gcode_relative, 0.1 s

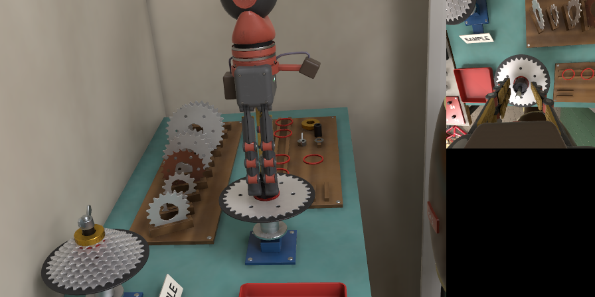R 471 39 131, 1 9 -100, -9 -99 -9, 50. Base. Camera 445 867 577, 9 -90 -43, -99 -4 -12

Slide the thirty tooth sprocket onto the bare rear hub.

G91 G1 X0.4 Y-0.1 Z19.4 A-0.4 B0.1 C0.5 S50.1
